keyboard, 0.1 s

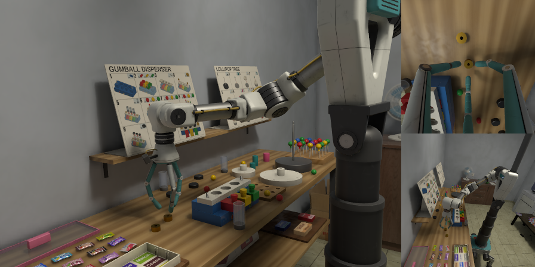R -118 388 997, -1 100 0, -40 -1 92, 42, tips 0 -27 199, 23 14 199, -24 14 199. Base. Camera 1235, -1 16 99, 100 4 0

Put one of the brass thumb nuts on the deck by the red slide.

-
